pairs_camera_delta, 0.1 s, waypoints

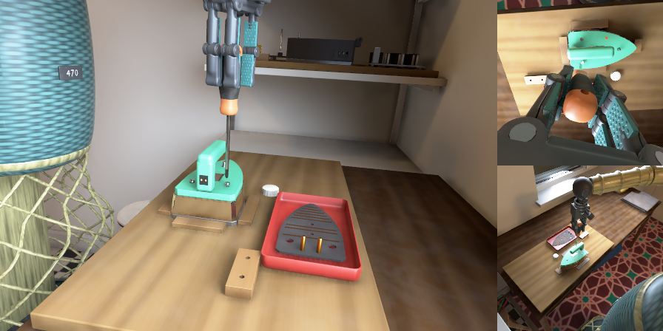R -26 -135 505, -6 95 31, 49 -24 84, 30. Camera 280, 5 -95 -31

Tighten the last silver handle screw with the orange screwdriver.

position x=+0 y=+0 z=+4 rotation rx=+0.9 ry=-14.7 rz=-4.8 grip=-10
